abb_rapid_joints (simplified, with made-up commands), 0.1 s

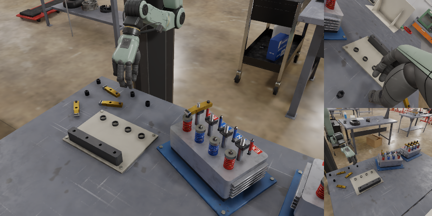R joints 57 -9 128 5 -80 -6, 341 -331 122, 3 -2 -100, 64 -77 4, 32, tips 19 30 149, 31 82 150, 8 82 150, -13 49 80. Torso joints 758. Base. Camera 1205 -687 703, -69 39 -61, 50 87 -1
MoveAbsJ [56.8,-8.8,127.9,4.9,-80.2,-5.6], v10, fine, tool0;
g_MoveTo 32.0;
Set_thumb [19.0,30.5,148.6];
Set_index [30.5,81.5,150.2];
Set_middle [7.9,81.6,149.5];
Set_ring [-13.4,48.8,79.9];
Set_torso [757.9];
Set_base [0.0,0.0,0.0];

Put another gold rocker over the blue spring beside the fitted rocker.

MoveAbsJ [62.5,-12.6,126.9,3.3,-75.4,-4.5], v400, fine, tool0;
g_MoveTo 31.8;
Set_thumb [19.0,30.6,148.6];
Set_index [30.6,81.5,150.2];
Set_middle [7.9,82.4,149.6];
Set_ring [-13.3,48.7,79.5];
